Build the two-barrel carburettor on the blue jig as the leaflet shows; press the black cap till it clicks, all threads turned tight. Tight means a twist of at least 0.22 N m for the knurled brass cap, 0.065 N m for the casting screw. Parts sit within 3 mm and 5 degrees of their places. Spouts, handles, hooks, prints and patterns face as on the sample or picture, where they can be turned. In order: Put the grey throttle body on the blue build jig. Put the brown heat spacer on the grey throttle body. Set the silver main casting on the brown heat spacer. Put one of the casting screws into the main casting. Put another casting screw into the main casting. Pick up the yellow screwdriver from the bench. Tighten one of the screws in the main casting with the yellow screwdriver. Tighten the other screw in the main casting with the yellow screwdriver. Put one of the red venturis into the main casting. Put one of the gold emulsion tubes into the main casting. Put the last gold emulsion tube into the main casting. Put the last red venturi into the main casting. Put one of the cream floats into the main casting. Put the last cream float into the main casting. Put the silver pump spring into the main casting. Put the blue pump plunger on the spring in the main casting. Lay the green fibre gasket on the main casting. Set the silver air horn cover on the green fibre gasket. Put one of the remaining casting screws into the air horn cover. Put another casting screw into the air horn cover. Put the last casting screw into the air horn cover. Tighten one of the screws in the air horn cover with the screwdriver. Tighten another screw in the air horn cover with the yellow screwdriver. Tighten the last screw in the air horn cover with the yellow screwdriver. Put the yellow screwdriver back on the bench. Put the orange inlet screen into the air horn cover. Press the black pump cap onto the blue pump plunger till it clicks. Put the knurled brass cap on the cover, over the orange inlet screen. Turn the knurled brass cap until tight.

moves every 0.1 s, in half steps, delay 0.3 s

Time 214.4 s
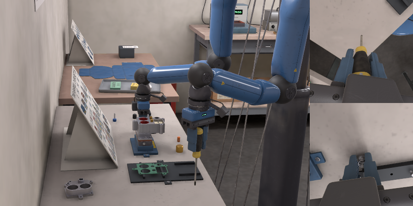C517 R493678743500600500487500599014e570600732 L537639598500600500580500560029e607599632

R524420444
R530422425
R534426416
R535430414
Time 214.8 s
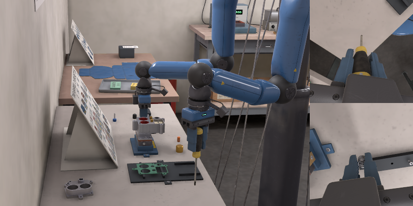C517 R495666738500600500487500599014e576599732 L537639598500600500580500560029e607599632

R531442421
R528456433
R520472449
R515486464
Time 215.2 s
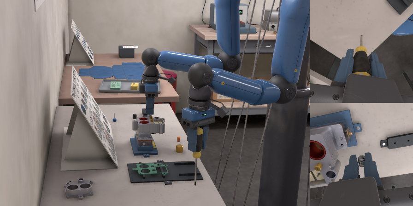C517 R501651722499600501487499599014e580599735 L537639598500600500580500560029e607599632

R509498480
R505506489
R501508494
R500506498
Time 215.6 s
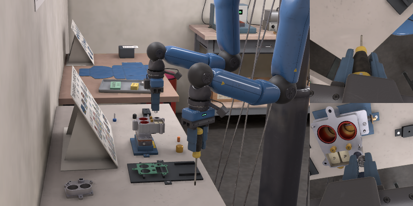C517 R506644711500600500487500599014e580599737 L537639598500600500580500560029e607599632

hold
hold
hold
R500512500
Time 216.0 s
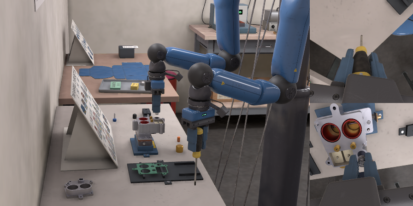C517 R506646709500600500487500599014e580599738 L537639598500600500580500560029e607599632

R500522500500502500500
R500522500
R500516500
R500508500
